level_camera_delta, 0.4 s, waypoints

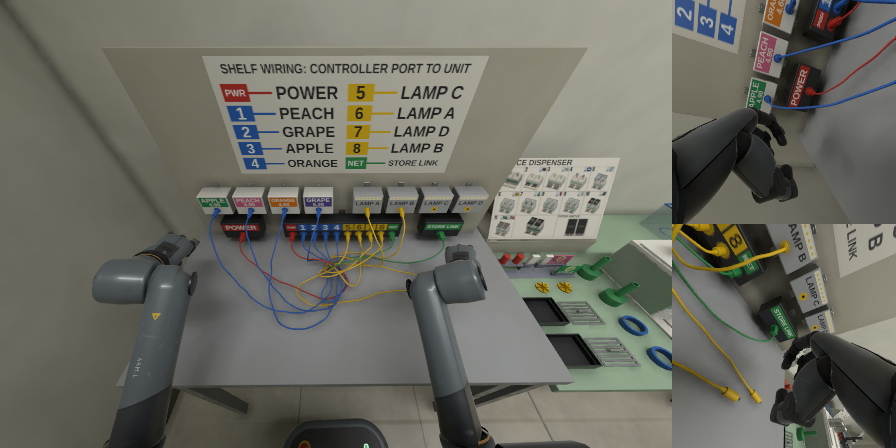R 335 518 342, 50 86 8, 20 -21 96, 16, tips 17 24 108, 26 69 109, 6 44 75, -13 40 66. L -414 480 354, -52 81 27, -23 18 -96, 16, tips 17 -24 108, 26 -68 109, 6 -44 75, -13 -40 66. Base. Camera 621, 0 70 71, 100 0 0

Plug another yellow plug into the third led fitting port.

R497503490496517504501t500500500i500500500m500500499r500500500 L500500500t500501500i500501500m500500500r500500500 B500500500
